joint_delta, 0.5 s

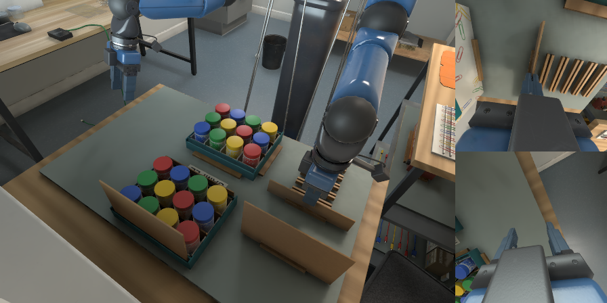R joints 15 4 96 0 -82 0, 511 -332 114, 29 -7 -95, -26 -97 -1, 63. L joints 5 14 75 0 -89 -95, 521 250 64, 0 0 -100, -100 0 0, 2. Torso joints 808. Base. Camera 899 249 546, -59 -34 -73, -53 85 4

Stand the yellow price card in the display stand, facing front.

R501500500500500499500 L468466655500379533498 B500500500
